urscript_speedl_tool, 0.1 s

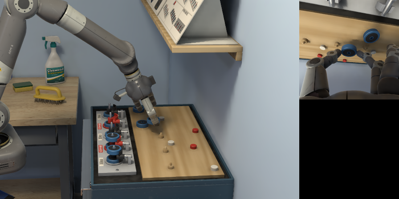R 26 718 1728, 41 91 9, -21 -1 98, 45, tips 0 -36 175, 30 113 166, 0 33 178, -30 106 170. Base. Camera 799, 1 35 94, 100 -2 0

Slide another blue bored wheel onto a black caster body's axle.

speedl(in_tool([0.178, -0.019, -0.156, 0.06, -0.01, 0.14]), a=5)
rq_move(204)
set_thumb([0.000, 0.009, 0.004])
set_index([0.000, 0.000, 0.000])
set_middle([0.000, 0.000, 0.000])
set_ring([0.000, 0.000, 0.000])
set_base([0.000, 0.000, 0.00])
